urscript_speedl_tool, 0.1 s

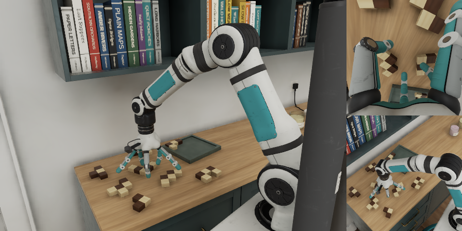R -115 501 880, 0 100 0, 0 0 100, 85, tips 0 -51 147, 112 -36 130, 30 41 146, -30 41 147, -113 -37 129. Base. Camera 564, -1 32 95, 100 4 0

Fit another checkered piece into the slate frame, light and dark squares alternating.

speedl(in_tool([0.055, -0.273, 0.002, -0.04, -0.01, 0.58]), a=5)
rq_move(117)
set_thumb([0.000, 0.000, 0.000])
set_index([0.000, 0.000, 0.000])
set_middle([0.000, 0.000, 0.000])
set_ring([0.000, 0.000, 0.000])
set_little([0.000, 0.000, 0.000])
set_base([0.000, 0.000, 0.00])
